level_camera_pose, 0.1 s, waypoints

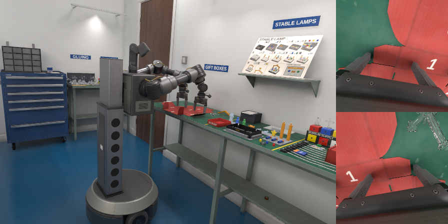R 299 398 1813, -3 100 3, 59 4 -81, 110. L 157 398 2009, 3 100 -4, 58 -4 -81, 110. Base. Camera 418, 2 23 97, 100 -7 0
R575599703497600503559504419110 L539600752503600496558496419110 B500500500

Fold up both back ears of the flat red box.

R574601705497600504559505419110 L540602751503600495558495419110 B501500500
